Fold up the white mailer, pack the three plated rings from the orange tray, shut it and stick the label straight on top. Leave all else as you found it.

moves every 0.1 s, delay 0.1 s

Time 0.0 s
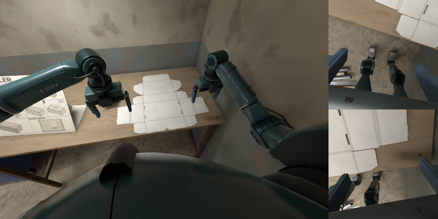C551 R551623366501600499597500524110e580590300 L449605329500600500597500525110e394555280

hold
B501501498
B504505493
B508511486
B512516478
B516521471
B519525465
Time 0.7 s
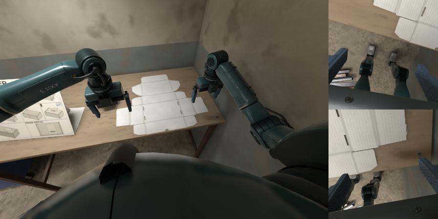C551 R551623366501600500597500524110e579590300 L449605329500600500597501525110e393555282

B523529460
B525532456
B527534453
B528536450
B530537448
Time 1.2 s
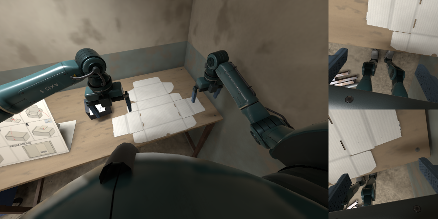C551 R551623366500600500597500524110e579590300 L449605329500600500597501525110e392555283

B530537448
B529536449
B528535451
B526533453
B524530458
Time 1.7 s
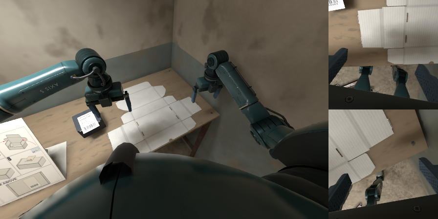C551 R551623366500600500597500524110e579590300 L449605329500600500597501525110e393555283

B521527463
B518523468
B514519474
B510514481
B506509488
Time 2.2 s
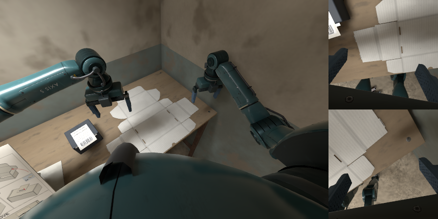C551 R551623365500600499597500524110e580590300 L449605329500600499597501525110e393555281

hold
hold
hold
R500503500 L500503500
R500510500e500509500 L500510500e500509500
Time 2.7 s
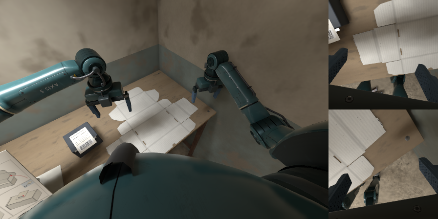C551 R551623366500600500597500524110e579590300 L449605329500600500597501525110e393555280

R500518500e500518500 L500518500e500518500
R500522500e500523500 L500522500e500523500
R500519500e500522501 L500519500e500521500
R500513500e500516501 L500514500e500515500
R500505500
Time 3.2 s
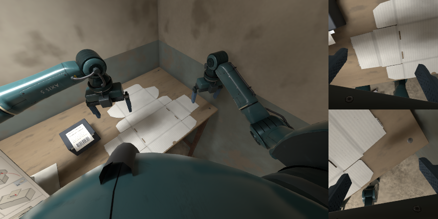C551 R551623365501600499597500524110e580591300 L449605329500600499597501525110e394556280

hold
hold
hold
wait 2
L501500499500500499500
L504501498499499498500
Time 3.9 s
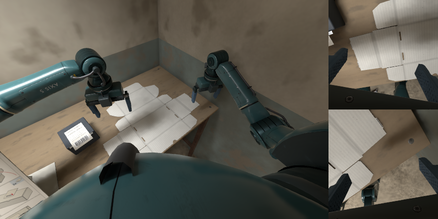C551 R551623366501600499597500524110e580590300 L449605329500600500597500525110e394555280

L508502497498497496500e501500501
L513503496497496493500e501499501
L517503495495495491500e501498501
L520503493494493490500e501499501
L524502492493491488500e501500501
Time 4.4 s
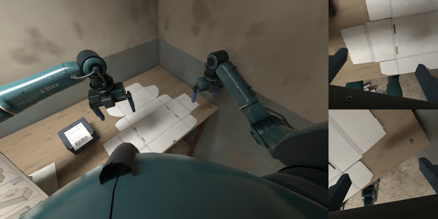C551 R551623366501600500597500524110e580590300 L456607327511599494595492531110e394555280

L528501492492490486500e501500501
L531499492490488484500e502499502
L533496492488486483500e502499502
L536493493487483482500e502499502
L536490494485481482500e502499502
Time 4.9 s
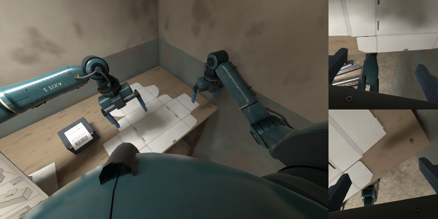C551 R551623365501600499597500524110e580590300 L471606322539590483581476554110e395555281

L537486497482478481500e502499502
L537483502480476481500e503501502
L535480508477474480500e503500502
L533478513475472480500e502498502
L528476521473469481500e502499502
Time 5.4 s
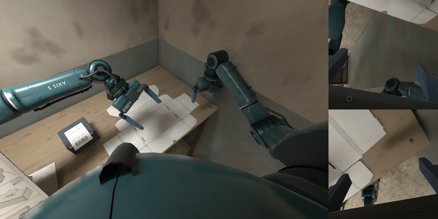C551 R551623366501600500597500524110e580590300 L490598323574564479541481589110e396554283

L524477527471468481500e502499502
L518479535468466481500e503501502
L511482542467465482500e503500502
L502486548465464482500e502498502
L494493552463463483500e502498502
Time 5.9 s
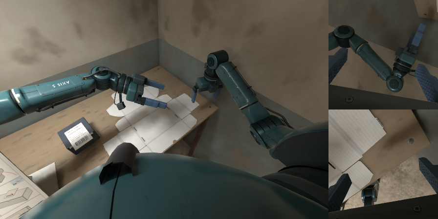C551 R551623366501600500597500524110e580590300 L500587340595531506484532593110e398553284

L486501555461462483500e503500502
L478509554461462483500e503500502
L471517551461462483500e503500502
L466524546461462484500e503497503
L462529541461462484500e503497502
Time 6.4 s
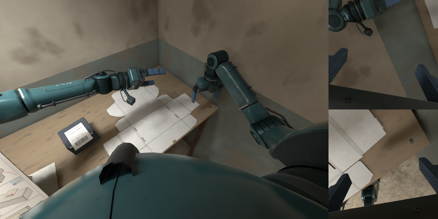C551 R551623366501600500597500524110e580590300 L490591368583524551459588525110e400553285

L461532533462462484500
L463532525464463484500
L467531517466466485500e507494506
L470530510467467486500
L473529502467468486500
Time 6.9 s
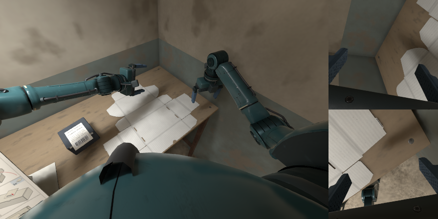C551 R551623365501600499597500524110e580590300 L472607382551548572495585447110e403550288

L476526496469469487500
L478526490471470488500e506491504
L482524486472471489500e509490507
L484521483473472490500e508492506
L484519479473474492500e506493504
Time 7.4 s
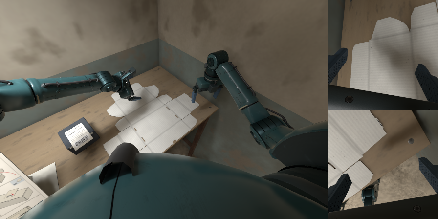C551 R551623365501600499597500524110e580590300 L460621378527576558547542423110e407546291

L482516477474475494500e504493502
L477513475475476496500e502495502
L473510476477479499500e500495500
L470507477480483501500
L470505480483487503500
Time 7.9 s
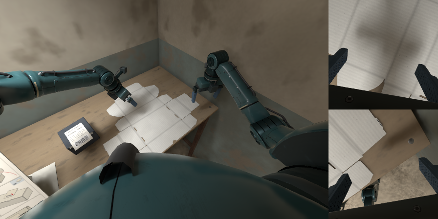C551 R551623366501600500597500524110e580590300 L449628366514595529579507440110e407543291

L471503482485490503500
L475501484487493503500
L478500486490495502500
L482500488492496502500
L486500490493496501500
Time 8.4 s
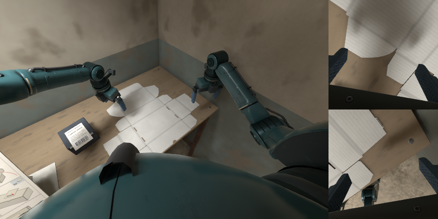C551 R551624365501600499597500524110e580590300 L435629357507599508588498452110e405544290

L491499493495497501500
L494499496497499501500
hold
L499500499499500500500
hold
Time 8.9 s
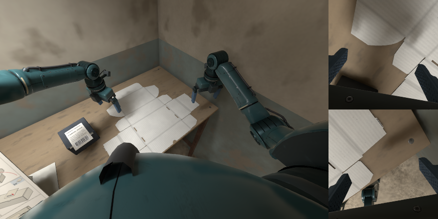C551 R551624365501600499597500524110e580590300 L431629355505600501589496455110e404544290

hold
hold
R499501501501500500500
R495503503505499499500
R488507506511497497500e505503495
R478510508517495497500e509503493
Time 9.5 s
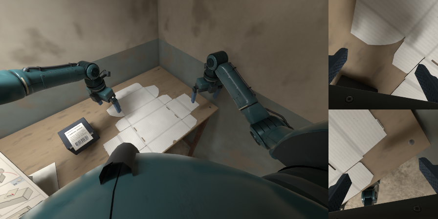C551 R549624366502600504597497525110e580591299 L431629354505600501589496455110e404544289

R467512506521492499500e511504489
R455512499523489502500e511505486
R444511488524485506500e513506484
R436509476521482511500e514505484
R433507463517481515500e514504484
